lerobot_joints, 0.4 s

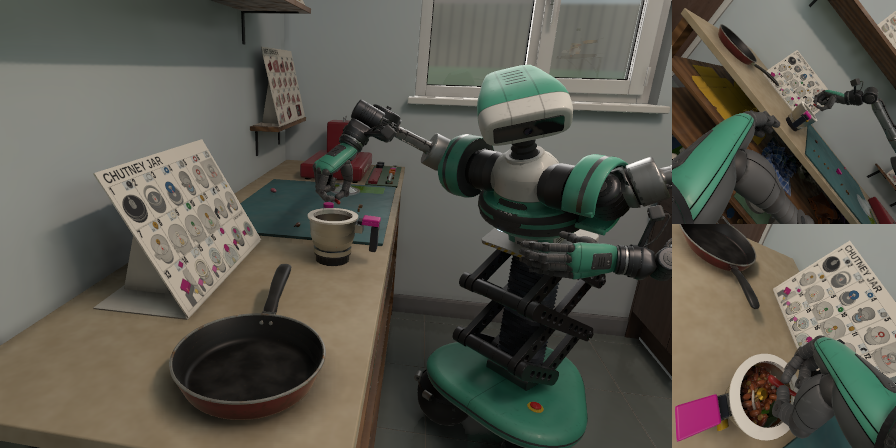R joints -38 145 76 84 86 -73 51, 682 -131 946, -1 -1 -100, 100 -3 -1, 0, tips 17 36 107, 19 54 108, 7 44 68, -10 42 60, -21 40 54. L joints 57 130 -68 139 38 53 129, 378 228 904, -5 -100 -4, -100 5 2, 96, tips 15 22 118, 21 -115 119, 4 -116 120, -13 -116 117, -28 -112 96. Torso joints 77. Base. Camera 1300 718 1244, -56 -76 -32, -81 59 3
{"right_j1.pos": -37.5, "right_j2.pos": 145.3, "right_j3.pos": 76.4, "right_j4.pos": 83.6, "right_j5.pos": 86.1, "right_j6.pos": -73.4, "right_j7.pos": 51.3, "right_grip.pos": 0, "right_thumb_x.pos": 17.1, "right_thumb_y.pos": 35.8, "right_thumb_z.pos": 106.9, "right_index_x.pos": 18.8, "right_index_y.pos": 53.9, "right_index_z.pos": 107.7, "right_middle_x.pos": 6.5, "right_middle_y.pos": 43.6, "right_middle_z.pos": 67.7, "right_ring_x.pos": -9.9, "right_ring_y.pos": 41.6, "right_ring_z.pos": 59.7, "right_little_x.pos": -21.1, "right_little_y.pos": 40.1, "right_little_z.pos": 54.4, "left_j1.pos": 57.3, "left_j2.pos": 129.5, "left_j3.pos": -68.2, "left_j4.pos": 139.0, "left_j5.pos": 38.2, "left_j6.pos": 52.5, "left_j7.pos": 129.4, "left_grip.pos": 100, "left_thumb_x.pos": 15.5, "left_thumb_y.pos": 21.7, "left_thumb_z.pos": 117.9, "left_index_x.pos": 20.6, "left_index_y.pos": -114.9, "left_index_z.pos": 119.0, "left_middle_x.pos": 3.6, "left_middle_y.pos": -115.5, "left_middle_z.pos": 119.9, "left_ring_x.pos": -12.6, "left_ring_y.pos": -115.5, "left_ring_z.pos": 116.7, "left_little_x.pos": -28.3, "left_little_y.pos": -112.5, "left_little_z.pos": 96.5, "t1.pos": 76.8, "forward.pos": 0.0, "left.pos": 0.0, "turn_left.pos": 0.0}

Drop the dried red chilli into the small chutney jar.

{"right_j1.pos": -37.7, "right_j2.pos": 145.8, "right_j3.pos": 76.4, "right_j4.pos": 83.7, "right_j5.pos": 86.0, "right_j6.pos": -72.7, "right_j7.pos": 51.6, "right_grip.pos": 0, "right_thumb_x.pos": 17.2, "right_thumb_y.pos": 38.0, "right_thumb_z.pos": 105.8, "right_index_x.pos": 19.2, "right_index_y.pos": 50.9, "right_index_z.pos": 105.8, "right_middle_x.pos": 6.5, "right_middle_y.pos": 43.7, "right_middle_z.pos": 68.0, "right_ring_x.pos": -10.0, "right_ring_y.pos": 41.7, "right_ring_z.pos": 59.6, "right_little_x.pos": -20.6, "right_little_y.pos": 40.2, "right_little_z.pos": 54.6, "left_j1.pos": 57.3, "left_j2.pos": 129.5, "left_j3.pos": -68.2, "left_j4.pos": 139.0, "left_j5.pos": 38.2, "left_j6.pos": 52.6, "left_j7.pos": 129.4, "left_grip.pos": 100, "left_thumb_x.pos": 15.4, "left_thumb_y.pos": 21.8, "left_thumb_z.pos": 117.8, "left_index_x.pos": 21.4, "left_index_y.pos": -114.3, "left_index_z.pos": 119.1, "left_middle_x.pos": 3.6, "left_middle_y.pos": -115.4, "left_middle_z.pos": 119.9, "left_ring_x.pos": -12.6, "left_ring_y.pos": -115.6, "left_ring_z.pos": 116.7, "left_little_x.pos": -28.4, "left_little_y.pos": -112.8, "left_little_z.pos": 96.2, "t1.pos": 76.8, "forward.pos": 0.0, "left.pos": -0.1, "turn_left.pos": 0.0}
